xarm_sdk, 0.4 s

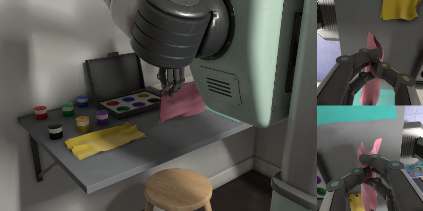R 426 -221 152, 1 0 -100, -100 1 -1, 0, tips 0 -9 144, 23 -9 141, 0 8 149, -23 -8 143. L 425 -57 151, 0 -1 -100, 100 -2 0, 0, tips 0 10 144, 23 9 141, 0 -7 149, -23 8 143. Base. Camera -349 582 479, 74 -57 -35, -61 -79 -1
right.set_servo_cartesian([425.6, -221.4, 151.6, -179.7, 0.2, -90.7])
right.set_gripper_position(0)
right.move_thumb(0.0, -8.8, 144.0)
right.move_index(23.0, -8.9, 141.1)
right.move_middle(0.0, 7.6, 148.5)
right.move_ring(-23.0, -7.8, 142.6)
left.set_servo_cartesian([425.0, -57.1, 151.1, 179.8, 0.4, 88.9])
left.set_gripper_position(0)
left.move_thumb(0.0, 10.4, 144.2)
left.move_index(23.0, 8.8, 140.8)
left.move_middle(0.0, -6.8, 148.9)
left.move_ring(-23.0, 7.6, 142.9)
base.move(0.0, 0.0, 0.0)

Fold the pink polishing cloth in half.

right.set_servo_cartesian([415.2, -221.8, 153.9, -179.9, 0.1, -90.7])
right.set_gripper_position(1)
right.move_thumb(0.0, 11.6, 131.5)
right.move_index(23.0, -9.9, 140.3)
right.move_middle(0.0, -12.8, 139.3)
right.move_ring(-23.0, -12.5, 139.5)
left.set_servo_cartesian([413.8, -56.0, 153.4, 180.1, 0.3, 89.0])
left.move_thumb(0.0, -10.4, 132.6)
left.move_index(23.0, 9.4, 140.9)
left.move_middle(0.0, 12.6, 139.9)
left.move_ring(-23.0, 12.6, 140.1)
